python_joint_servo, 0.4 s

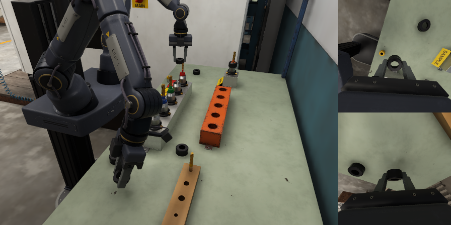R joints -19 44 -55 101 -2 50 -63, 391 -402 897, -26 -23 -94, 65 -76 1, 41. L joints -19 7 -38 119 -19 51 101, 341 334 978, 0 0 -100, 95 30 0, 41. Torso joints 528. Base. Camera 648 -771 1369, -26 81 -53, 95 32 1
right.servo_j([-0.339, 0.776, -0.966, 1.757, -0.030, 0.866, -1.097])
right.gripper.move(0.041)
left.servo_j([-0.329, 0.126, -0.659, 2.070, -0.333, 0.886, 1.756])
left.gripper.move(0.041)
torso.move(0.528)
base.move(0.000, 0.000, 0.000)

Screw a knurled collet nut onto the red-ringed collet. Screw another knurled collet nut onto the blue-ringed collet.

right.servo_j([-0.398, 1.076, -1.019, 1.592, -0.121, 1.107, -0.940])
right.gripper.move(0.031)
left.servo_j([-0.328, 0.126, -0.659, 2.071, -0.332, 0.885, 1.755])
left.gripper.move(0.031)
